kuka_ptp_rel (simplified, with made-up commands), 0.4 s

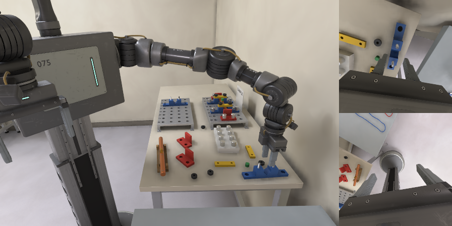R joints 119 27 -82 138 -84 33 -155, 352 -160 389, 0 0 -100, 0 -100 0, 110. L joints 82 39 -106 45 -70 10 -33, 606 494 88, 0 0 -100, 74 -67 0, 44. Torso joints 860. Camera 803 -197 611, -67 61 -43, 69 72 -6

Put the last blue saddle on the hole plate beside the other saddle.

R: PTP_REL {A1 -0.03, A2 0.13, A3 -0.01, A4 0.05, A5 -0.01, A6 -0.02, A7 -0.08}
L: PTP_REL {A1 -4.85, A2 -3.25, A3 -1.27, A4 -6.99, A5 4.40, A6 2.22, A7 -2.08}
